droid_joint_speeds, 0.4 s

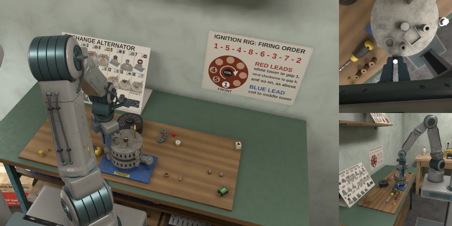R joints -50 12 -38 137 13 35 39, 374 86 164, 0 0 -100, -59 -81 0, 9. Torso joints 589. Base. Camera -416 -314 1087, 73 16 -67, 26 -96 4

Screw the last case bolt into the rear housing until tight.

[-0.41, 0.08, -0.46, 0.01, 0.24, 0.02, 1.81, 1.00, 0.001, 0.000, 0.000, 0.000]
